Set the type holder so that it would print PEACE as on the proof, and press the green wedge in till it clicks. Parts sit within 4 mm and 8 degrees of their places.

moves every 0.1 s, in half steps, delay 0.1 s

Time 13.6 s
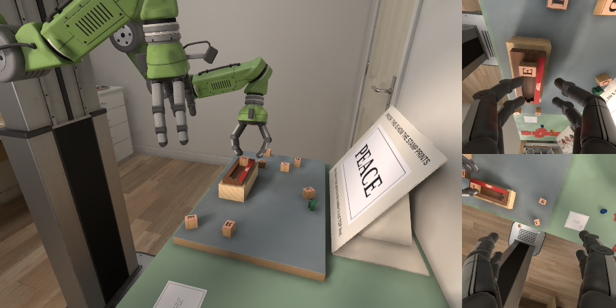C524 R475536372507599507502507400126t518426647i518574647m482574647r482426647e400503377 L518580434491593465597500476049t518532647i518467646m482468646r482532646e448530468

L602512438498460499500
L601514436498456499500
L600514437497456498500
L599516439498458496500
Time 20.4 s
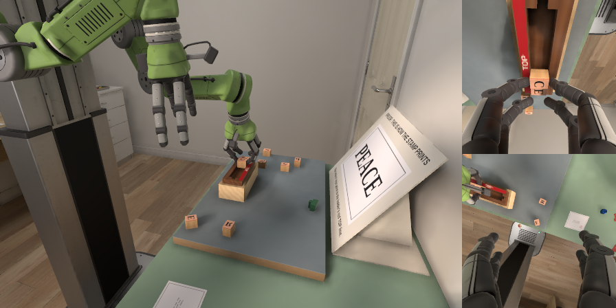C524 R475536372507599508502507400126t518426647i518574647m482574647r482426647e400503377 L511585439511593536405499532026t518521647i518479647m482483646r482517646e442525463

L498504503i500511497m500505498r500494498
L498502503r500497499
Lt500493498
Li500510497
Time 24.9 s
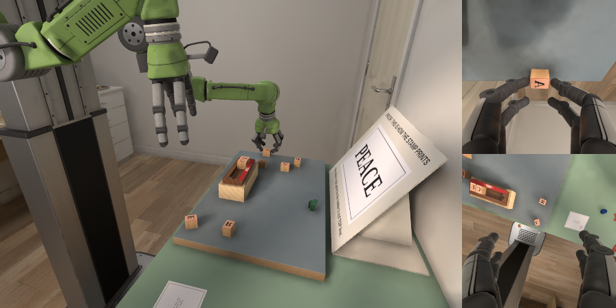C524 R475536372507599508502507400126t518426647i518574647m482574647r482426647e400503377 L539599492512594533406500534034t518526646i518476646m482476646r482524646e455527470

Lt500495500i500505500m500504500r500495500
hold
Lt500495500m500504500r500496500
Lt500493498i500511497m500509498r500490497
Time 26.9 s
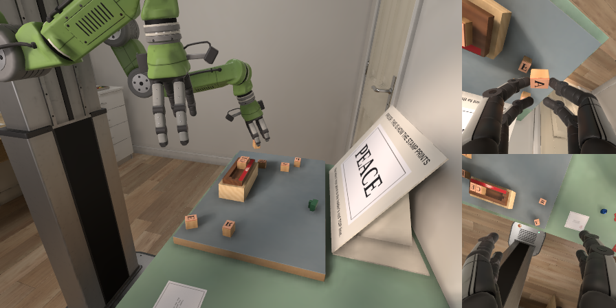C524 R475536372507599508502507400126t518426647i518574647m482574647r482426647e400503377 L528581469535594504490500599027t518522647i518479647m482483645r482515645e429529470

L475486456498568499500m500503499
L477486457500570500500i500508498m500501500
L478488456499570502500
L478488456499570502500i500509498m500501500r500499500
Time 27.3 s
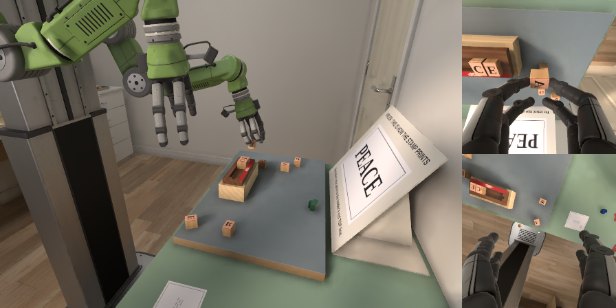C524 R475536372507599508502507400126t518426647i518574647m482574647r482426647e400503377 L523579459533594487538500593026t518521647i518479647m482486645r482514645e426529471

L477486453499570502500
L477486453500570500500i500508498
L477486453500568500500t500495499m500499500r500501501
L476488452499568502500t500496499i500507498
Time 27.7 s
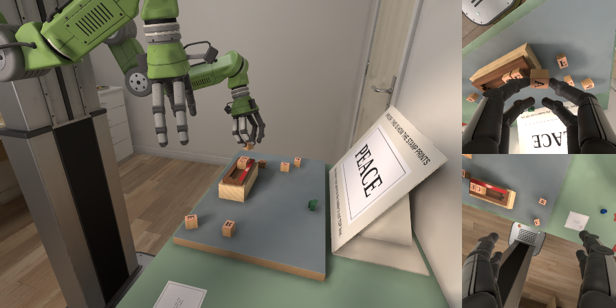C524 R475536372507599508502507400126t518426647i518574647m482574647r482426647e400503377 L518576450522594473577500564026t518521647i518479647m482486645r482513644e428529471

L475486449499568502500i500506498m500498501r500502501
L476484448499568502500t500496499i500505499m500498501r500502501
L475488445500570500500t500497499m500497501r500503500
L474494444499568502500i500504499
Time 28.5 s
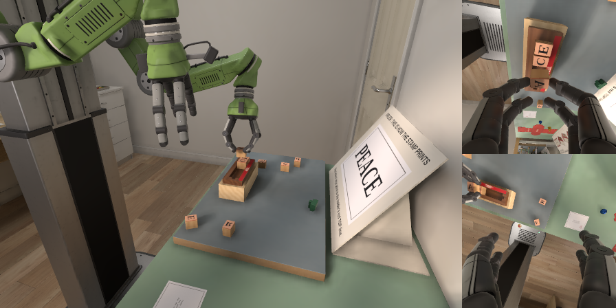C524 R475536372507599508502507400126t518426647i518574647m482574647r482426647e400503377 L508575428491594466597501476027t518522647i518479647m482482646r482517646e439527468

L497518498i500512496m500507498
Lt500492498m500504499
Lt500493498i500510497m500499500r500500501
Lt500494499i500509498m500497501r500503502
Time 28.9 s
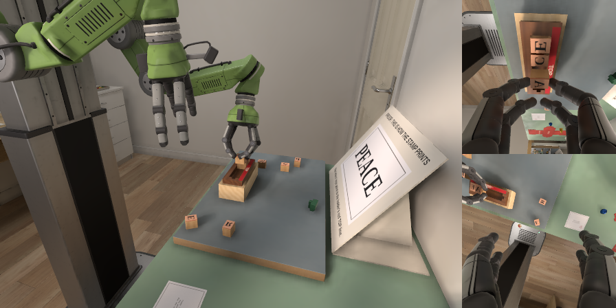C524 R475536372507599508502507400126t518426647i518574647m482574647r482426647e400503377 L507579427488594467595501468025t518521647i518480647m482489644r482509643e441528468

L499500502t500496499i500506498m500495502r500505502
L497508501m500495501r500505501
L497516501t500497499i500505499m500496501r500504501
L497518501i500504499m500497501r500503501
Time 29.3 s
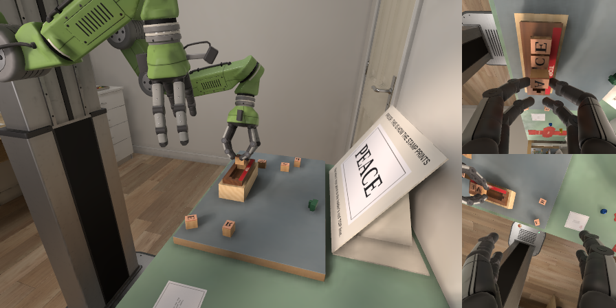C524 R475536372507599508502507400126t518426647i518574647m482574647r482426647e400503377 L507580427488594467595501468026t518522647i518479647m482484645r482515645e440528468

L497518501500498500500t500496499i500505498m500499500r500501500
L497516501t500495499i500507498m500501500r500498500
L497514501m500502499r500498499
L499514502t500494498i500508498m500503499r500497499
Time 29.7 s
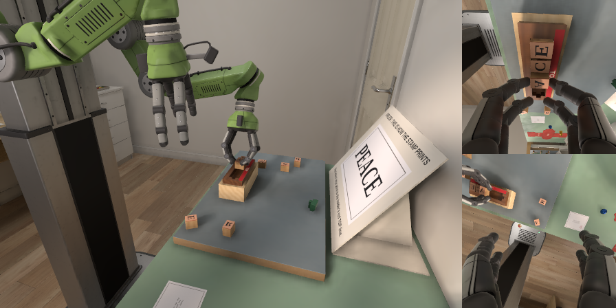C524 R475536372507599508502507400126t518426647i518574647m482574647r482426647e400503377 L507583427488594467595501469026t518522647i518479647m482483646r482515646e440529468

L499514502t500495498i500507498m500501499r500499499
L499508502t500496498i500506498m500499500r500501500
L498504503t500497499i500506499m500498501
Lt500495499i500509498m500501500r500499500
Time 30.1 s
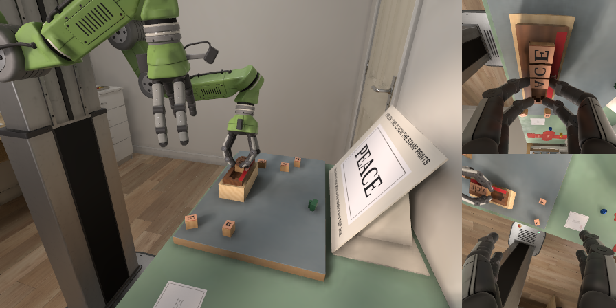C524 R476536372507599508502507400126t518426647i518574647m482574647r482426647e400503377 L507586427488594467595501469026t518522647i518479647m482484645r482514645e440530468

Lt500491497i500513496m500506498r500494498
Lm500507498
Lt500492498i500511497m500504499r500497499
R498500499 Lt500494499i500508498m500500501r500501500
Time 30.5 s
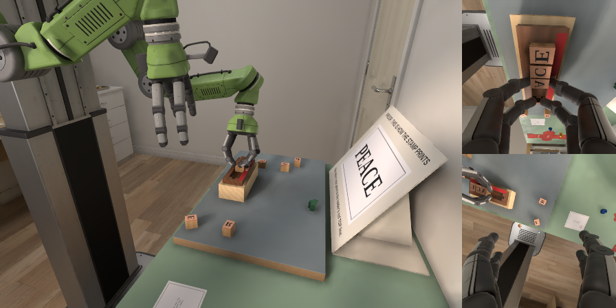C524 R475536372507599508502507400126t518426647i518574647m482574647r482426647e400503377 L507586427488594467595501469025t518521647i518480647m482489644r482509643e440530468

R501508487500504500500 Lt500498499i500503499m500498500
R506516471500508500500 Lt500501500i500499500m500498500
R512530446500514500500 Lt500501500i500499500m500497500r500502501
R517542423500522500500 Lt500502500i500498500m500497500r500503500
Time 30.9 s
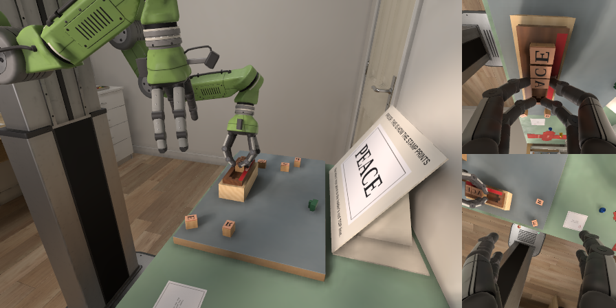C524 R476539368507599507499508400126t518426647i518574647m482574647r482426647e401504377 L507586427488594467595501469027t518523647i518479647m482488644r482511644e440530468

R516554406500528500500e522522490 Lt500503500i500497500m500496500r500504500
R513558400498534499500e522522488 Lt500506500i500493500m500491501r500509501e500498500
R502562398498536499500e518530486 Lt500512500i500487500m500485502r500516502e500496500
R492564399498538499500 L498498499t500513500i500487500m500486502r500515502
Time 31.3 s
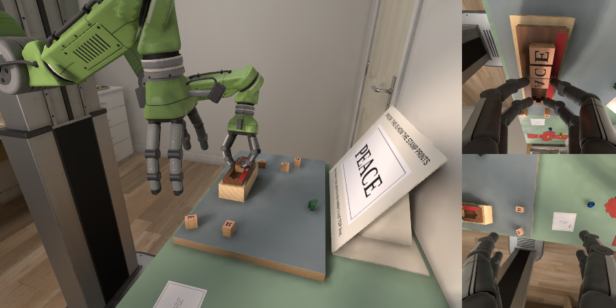C524 R480550349508599506478508403126t518426647i518574647m482574647r482426647e406508375 L507586427488594467595501469035t518526647i518475646m482481644r482518644e440530468

R481566401497536498500 L497482498t500508500i500489500r500511502
R473566403497536498500 L494466491500498500500t500499500i500496500m500495501
R467562413498532499500 L475462464500490500500t500496500i500502500
R464556426498526499500 L456470430500482500500t500496500
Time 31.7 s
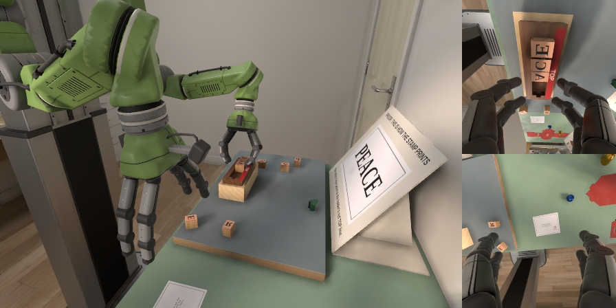C524 R476563329510599504455508411126t518426647i518574647m482574647r482426647e408515371 L506582426489594467595501470055t518535647i518464647m482469646r482531647e440529468

R468542445497518501500 L442488408500474500500i500503500r500501500
R477528465496512500500 L437504397498468499500
R489512484 L433514392498464499500
L433516392497464501500
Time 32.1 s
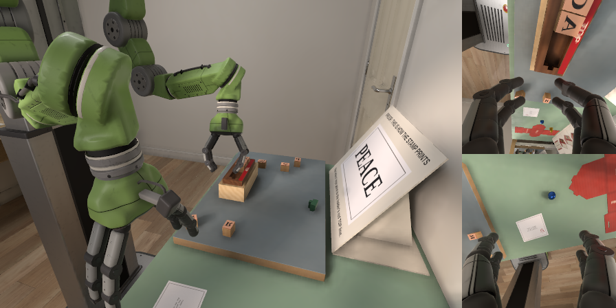C524 R471571319510599502445508417126t518426647i518574647m482574647r482426647e408518370 L495580407496594467599500489049t518532647i518467647m482469647r482532647e433528469

L434514393497464501500
R499500502500500500500 L436516394498466499500
L441526402498470499500
L449538419497474501500
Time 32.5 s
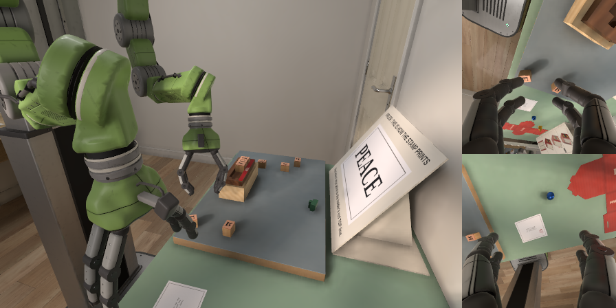C524 R471572319510599502444507417126t518426647i518574647m482574647r482426647e408519370 L482584385505594467599500513049t518532647i518467647m482468647r482532647e433529469

L467542451497484501500
L485538479498492499500
L495522497
L499508502
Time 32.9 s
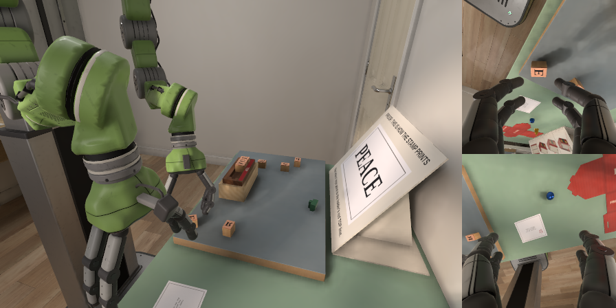C524 R471572318510599502444507417126t518426647i518574647m482574647r482426647e408519370 L476592376508594467597500524049t518532647i518467647m482468647r482532647e435530465

hold
hold
hold
hold
hold
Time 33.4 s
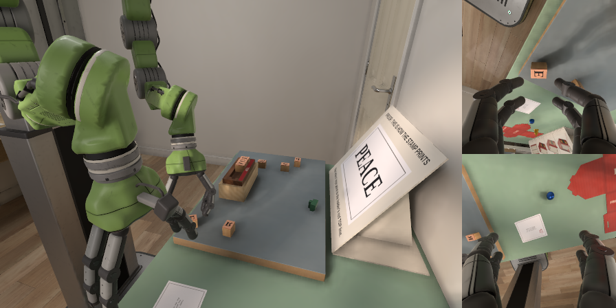C524 R471572318510599502444507417126t518426647i518574647m482574647r482426647e408519370 L476592376508594467597500524049t518532647i518467647m482468647r482532647e435530465

R496496502
hold
hold
hold
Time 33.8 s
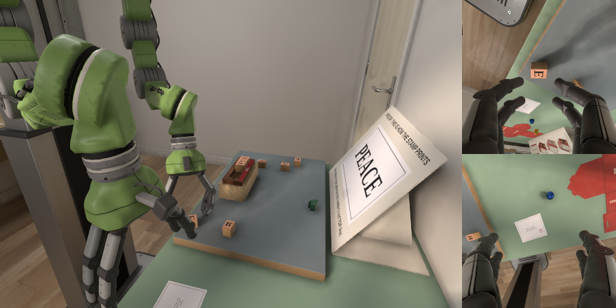C524 R470571318510599502444507417126t518426647i518574647m482574647r482426647e408519370 L476592376508594467597500524049t518532647i518467647m482468647r482532647e435530465

L497506501t500497500i500503500m500503500r500497500
L497514501t500495500i500505500m500505500r500495500
L497522501500498500500t500495500i500505500m500505500r500495500
L497524501t500497499i500504499m500504499r500495499
L496522502t500489497i500516496m500516496r500484496
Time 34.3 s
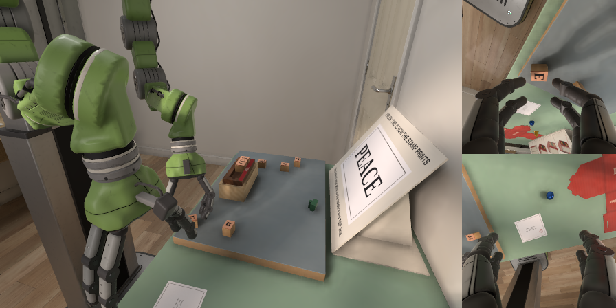C524 R471571318510599502444507417126t518426647i518574647m482574647r482426647e408519370 L476595376508594467597500524040t518528647i518471647m482472647r482528647e435530464

L498516503t500497499i500504499m500504499r500496499
L499508502t500502501i500498501m500497501r500504501
Lt500504502i500494502
hold
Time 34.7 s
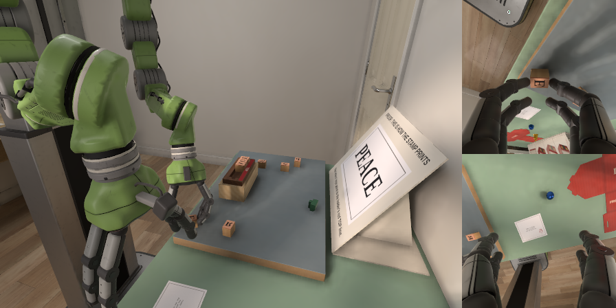C524 R470571318510599502444507417126t518426647i518574647m482574647r482426647e408519370 L476599376508594467597500524033t518525646i518476646m482477646r482523646e435531464

Li500499500
Lt500497500i500503500m500502500r500497500
Lt500494499i500505500m500504500r500495500
Lt500494499
Lt500499500i500501500m500501500r500499500
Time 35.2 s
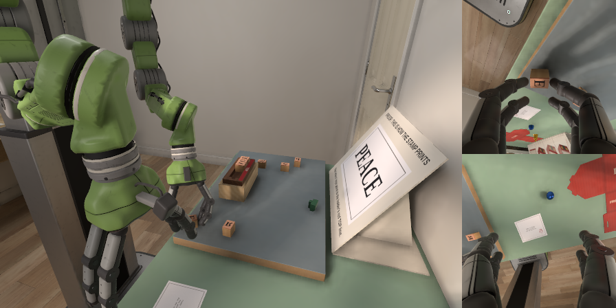C524 R470571318510599502444507417126t518426647i518574647m482574647r482426647e408519370 L476599376508594467597500524031t518523647i518476647m482477646r482524646e435531464

Lt500493498i500511497m500510497r500490497
Lt500484494i500524490m500522491r500478491
L499496502t500477490i500532485m500530486r500470486
L499482502t500480492i500527488m500518492r500482492
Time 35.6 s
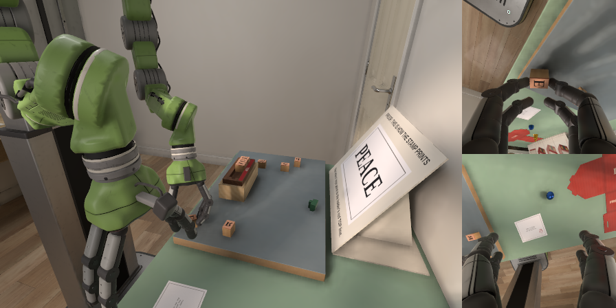C524 R471571318510599502444507417126t518426647i518574647m482574647r482426647e408519370 L476599376508594467597500524024t518520646i518480646m482493641r482507641e435531464

L500468504498496499500t500482493i500524490m500508497r500492497
L504456512498478499500t500485495i500520493m500504500r500496499
L510452522500458500500t500488496i500516495m500500501r500499500
L517456534499442502500t500490497i500513496m500498501r500502501
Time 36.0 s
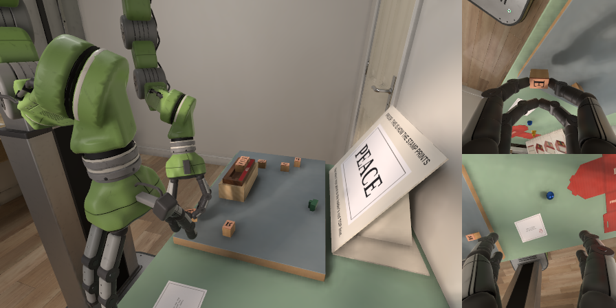C524 R470571318510599502444507417126t518426647i518574647m482574647r482426647e408519370 L477593377511594467595500530024t518520646i518480646m482494641r482506641e434530466

L520466543500436500500t500493498i500510497m500495502r500505502
L524476548500434500500t500494498i500508498m500493502r500507502
L525482546500432500500t500495499i500506499m500493503r500507503
L526486545500432500500t500496499i500505499m500494502r500506502
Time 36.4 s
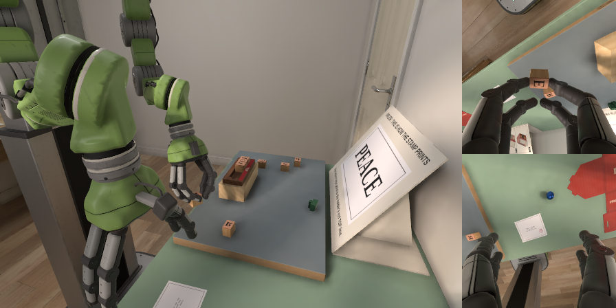C524 R470571318510599502444507417126t518426647i518574647m482574647r482426647e408519370 L481586385523594474574500567025t518520647i518479646m482489643r482511643e432528470

L524490545503432499500m500497501r500503501
L525490544501432498500
L524490545500432500500m500499500
L525490544500432500500i500507498m500501500
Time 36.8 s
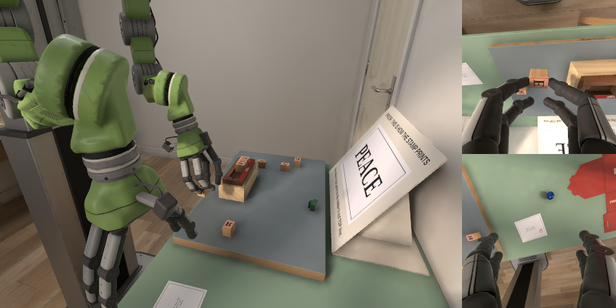C524 R471571318510599502444507417126t518426647i518574647m482574647r482426647e408519370 L487584394532594488535500594026t518520647i518478647m482484645r482516645e432527470

L523492543500432500500t500495499r500499500
L524490541501432498500
L525490544503432499500
L526488542500432500500i500506498m500499500r500501500
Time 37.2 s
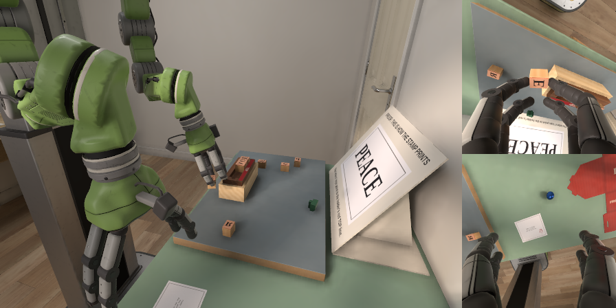C524 R470571319510599502444507417126t518426647i518574647m482574647r482426647e408519370 L492582403534594504488500599026t518520647i518478647m482485645r482515645e433526468

L526490545500430500500t500496499i500505499m500498501
L528490546500432500500t500497499i500504499m500497501r500503501
L529488548500432500500
L529488551501432498500t500498499i500503499m500498500
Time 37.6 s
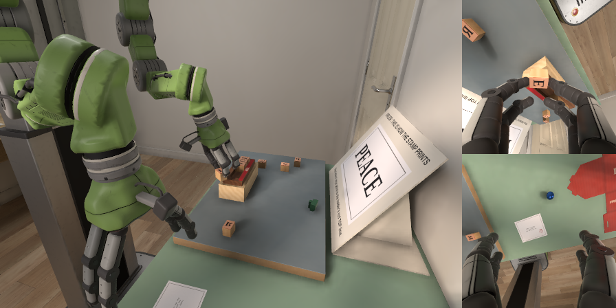C524 R470571318510599502444507417126t518426647i518574647m482574647r482426647e408519370 L498580412528594519443500582026t518520647i518478647m482483646r482516645e436523464

L529488551501434498500m500498500r500502500
L530490549500440500500r500501500
L527494547500448500500t500495498i500507498m500503499r500497499
L521500539500464500500t500492498i500511497m500507498r500493498e518498494
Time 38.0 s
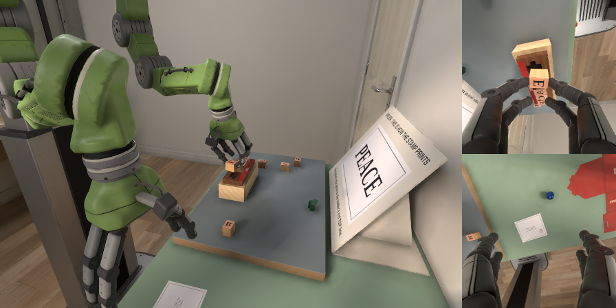C524 R470571318510599502444507417126t518426647i518574647m482574647r482426647e408519370 L504578423517594530412500548027t518521647i518478647m482481646r482519646e441520460

L514504527500480500500t500491497i500513496m500509497r500491497e511504497
L507504516e504504500
Lt500493498i500510497m500501500r500499500e501500498
Lt501495498i500508498m500496501r500503501
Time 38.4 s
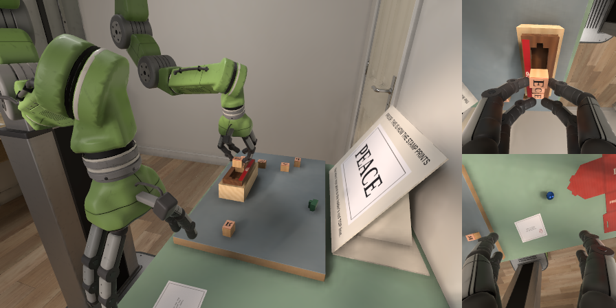C524 R471571318510599502445507417126t518426647i518574647m482574647r482426647e408519370 L507579428511594532405500532025t518520647i518478647m482489643r482511643e443520460

Lt501496499i500506499m500495502r500505502
Re500492500 L499502502t500497499i500504499m500494502r500506502e501490498
L498510503t500498499e500492500
L500516504497500501500i500504499m500497501r500504501e498500503
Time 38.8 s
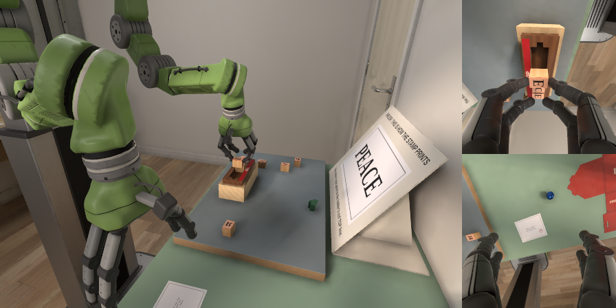C524 R470571319510599502444507417126t518426647i518574647m482574647r482426647e408519370 L507579428511594533405500532026t519520647i518478647m482485645r482515645e443520460

L499520506t500497499i500505499m500499500r500501500e498510503
L500516504t500494498i500509497m500504498r500496498
L498516503t500491497i500513496m500507497r500492497
L499516502i500513496m500508498r500492498
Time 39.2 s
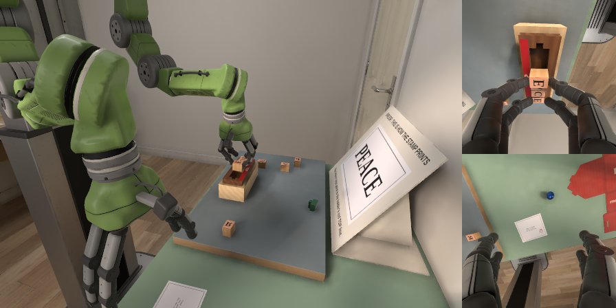C524 R471571319510599502444507417126t518426647i518574647m482574647r482426647e408519370 L507582429510594532405500532026t519520646i518478647m482483645r482516645e443520461

L499514502t500490497i500514496
L499514502t500492498i500512497m500502500r500498500
L499508502t500493498i500510497m500498500r500502500
L498504503t500495499i500508498m500495502r500505502
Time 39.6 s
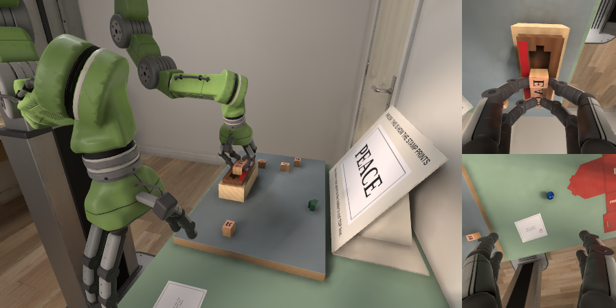C524 R470571318510599502444507417126t518426647i518574647m482574647r482426647e408518370 L507586429511594532405500532025t519520646i518478647m482491643r482509643e443521460

L498502503t500496499i500506499m500494502r500506502
Lt500499500i500501500m500491503r500509503
hold
Lm500495501
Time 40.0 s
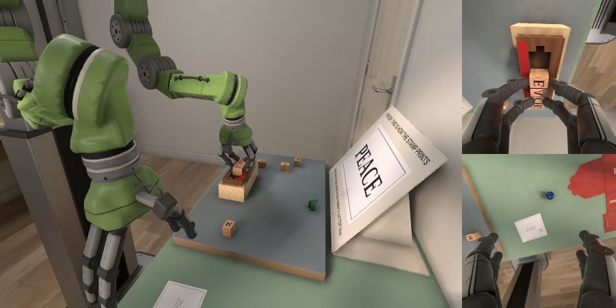C524 R470571318510599502444507417126t518426647i518574647m482574647r482426647e408518370 L507586429511594531405500532026t519521647i518478647m482485645r482515645e443521461

Lm500498500r500501500
Lt500499500i500501500m500500501r500498499
Lt500501500i500499500m500501500r500497499
Lt500502500m500499500r500499499
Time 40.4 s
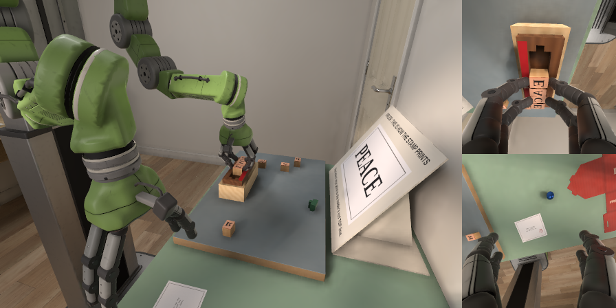C524 R470571318510599502444507417126t518426647i518574647m482574647r482426647e408518370 L507586429511594531405500532027t519521647i518478647m482483646r482518646e443521461

Lt500502500i500498500m500498500r500501500
Lt500503500i500497500m500496500r500503500
Lt500507500i500493500m500492501r500507501
Lt500513500i500487500m500484501r500512501
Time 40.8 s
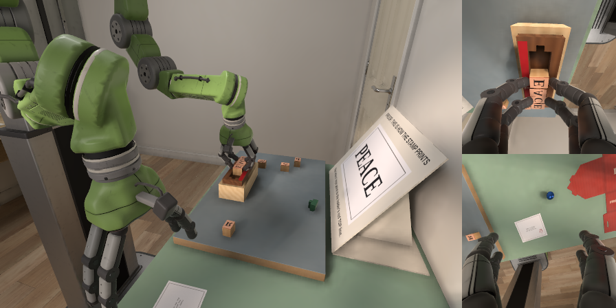C524 R470571318510599502444507417126t518426647i518574647m482574647r482426647e408518370 L507586429511594531405500532030t519522647i518477647m482482645r482518645e443521461

Lt500512500i500486500m500486501r500511501
Lt500506500i500488500m500492501
Lt500499500r500504500
Li500502500m500501500
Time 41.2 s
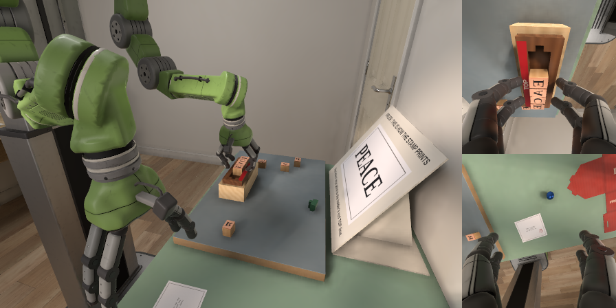C524 R470571319510599502444507417126t518426647i518574647m482574647r482426647e408519370 L507586430511594531405500532055t519535647i518464647m482468646r482530647e443521461

L499496502i500506500m500501500
L501484503500498500500
L506468506497496501500
L526462519492482502500
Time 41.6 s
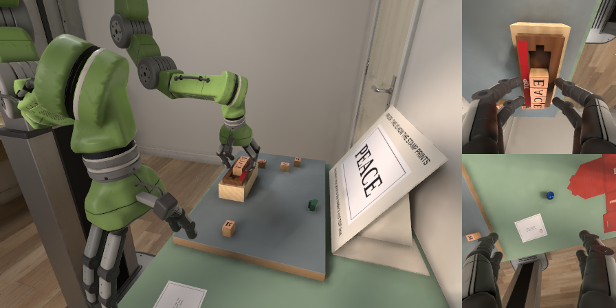C524 R471571318510599502444507417126t518426647i518574647m482574647r482426647e408518370 L508585430510594532405500532050t519533647i518466647m482468647r482532646e443521461

L551466532485466502500
L570480543479454503500t500499500
L578496548477448502500
L578504548475444499500
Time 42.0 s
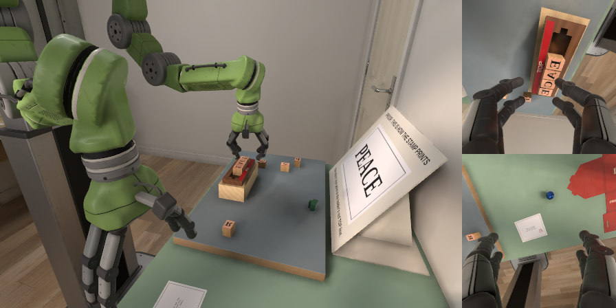C524 R470571318510599502444508417126t518426647i518574647m482574647r482426647e408518370 L518579436501598522400500507049t519532647i518467647m482468647r482532646e452517460

L574506548474442496500
L569506548474442493500
L568506547474442489500
L567508544475440487500
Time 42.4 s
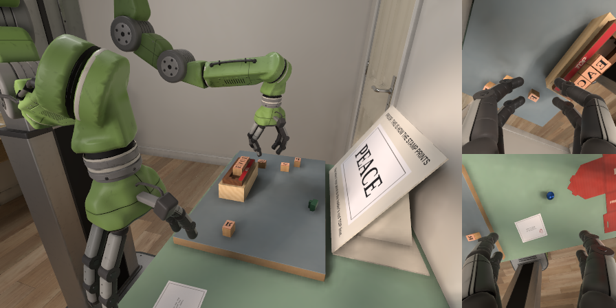C524 R471571319510599502444507417126t518426647i518574647m482574647r482426647e408518370 L532581444498600506404499471048t519532647i518467647m482468647r482532646e459516462

L567508544477440484500
L569508545478442482500
L569510545479442480500
L571510544483442478500
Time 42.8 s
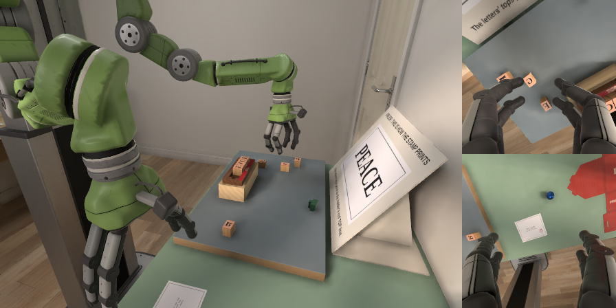C524 R471571319510599502444507417126t518426647i518574647m482574647r482426647e408518370 L549583453510599488428499431048t519532647i518467647m482468647r482532646e466516468

L570514543486444477500
L563524539489450477500
L553534533492456479500
L532538520497470486500
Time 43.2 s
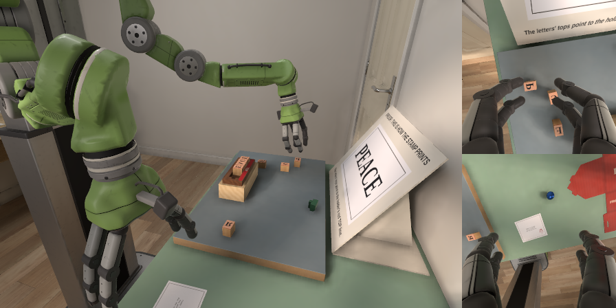C524 R471571319510599502444507417126t518426647i518574647m482574647r482426647e408518370 L563587462528595486458499409048t519532647i518468646m482468647r482532646e469517471

L513532506499486490500
L500522500500496496500
hold
L498498499501500498500
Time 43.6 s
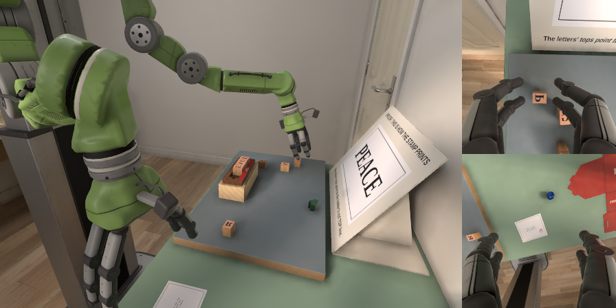C524 R471571319510599502444507417126t518426647i518574647m482574647r482426647e408518370 L567592464534593488467499405048t519532647i518468646m482468647r482532646e469519471

hold
L498500499t500496500i500503500m500503500r500497500
L497512498t500494500i500505500m500505500r500495500
L497524498i500505500m500505500
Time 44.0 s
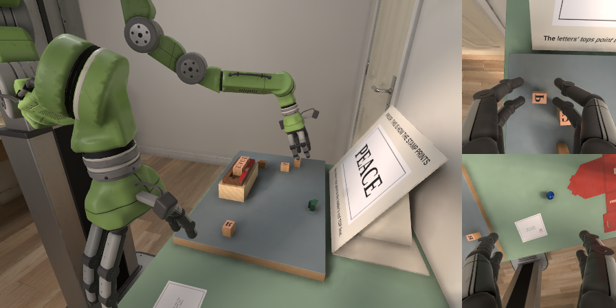C524 R470571319510599502444507417126t518426647i518574647m482574647r482426647e408518370 L567592463535593488468500405047t519531647i518468647m482469647r482531646e469519471

L496528500i500502500m500502500r500498500
L497526501t500494498i500508498m500508498r500492498
L497516501t500500499i500502500m500501500r500499500
Lt500501500
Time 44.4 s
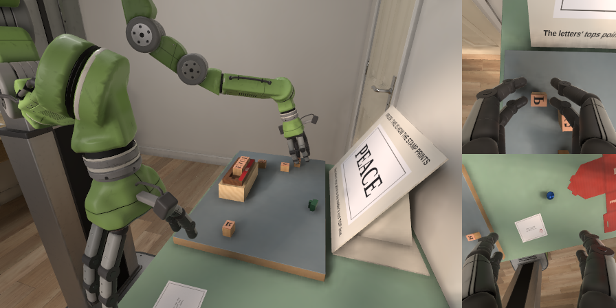C524 R471571319510599502444507417126t518426647i518574647m482574647r482426647e408518370 L566598463535593488468500405035t519525646i518474646m482474646r482526646e470520471

Lr500502501
hold
Lt500498500i500502500m500503500r500498500
Lt500496500i500505500m500505500r500495500
Lt500496500
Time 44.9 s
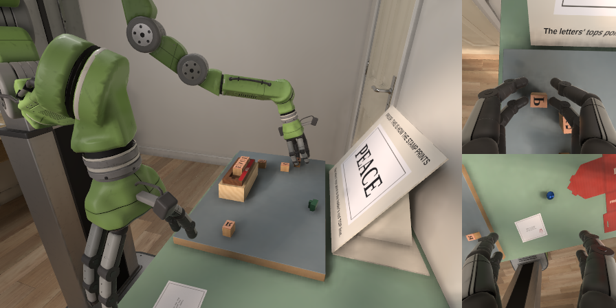C524 R470571319510599502444507417126t518426647i518574647m482574647r482426647e408518370 L566598463535593488467500405034t519525646i518475646m482475647r482525646e470520471

Lt500496500i500504500m500504500r500496500
Lt500494498i500509497m500510497r500490497
Lt500486494i500520491m500522491r500478491
L497496501t500483492i500525488m500528487r500472487
